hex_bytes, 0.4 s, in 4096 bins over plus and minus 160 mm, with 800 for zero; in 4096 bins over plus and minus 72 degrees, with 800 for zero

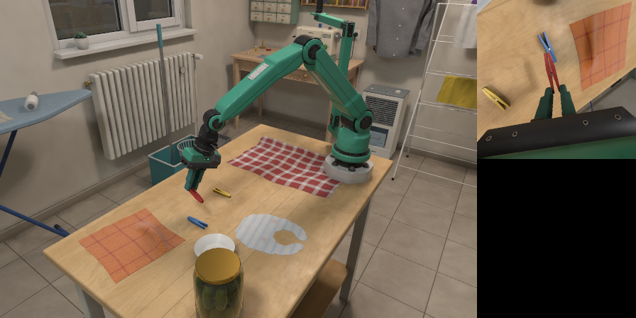R -142 583 887, -34 93 -14, -71 -35 -61, 15. Camera 673, 0 48 88, 100 0 0

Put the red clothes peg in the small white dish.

ADA9AA7DA6CD79A4CBDF1
